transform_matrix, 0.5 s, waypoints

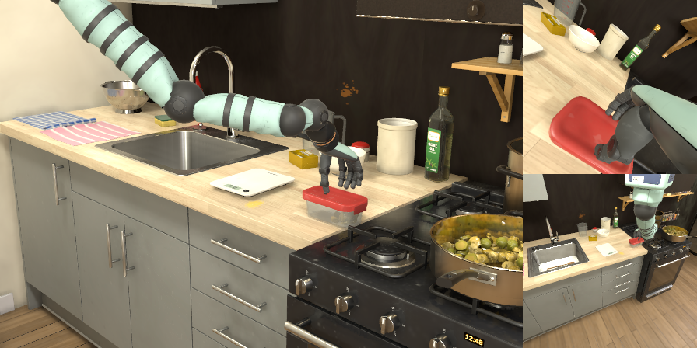R 596 221 1004, 0 1 -100, 52 85 1, 53, tips 15 12 124, 24 81 126, 5 80 125, -14 83 122, -35 80 110. Base. Camera 791 -1379 1530, -23 93 -30, 97 24 0
matrix: -0.853 0.522 0.002 0.596 0.522 0.853 0.013 0.221 0.005 0.012 -1.000 1.004; gripper: 0.053; thumb: 0.015 0.012 0.124; index: 0.024 0.081 0.126; middle: 0.005 0.080 0.125; ring: -0.014 0.083 0.122; little: -0.035 0.080 0.110
base: 0.000 0.000 0.000

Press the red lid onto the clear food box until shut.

matrix: -0.853 0.522 -0.003 0.596 0.522 0.853 -0.002 0.223 0.002 -0.003 -1.000 0.999; gripper: 0.043; thumb: 0.015 0.020 0.124; index: 0.024 0.076 0.126; middle: 0.005 0.077 0.125; ring: -0.014 0.077 0.122; little: -0.034 0.077 0.109
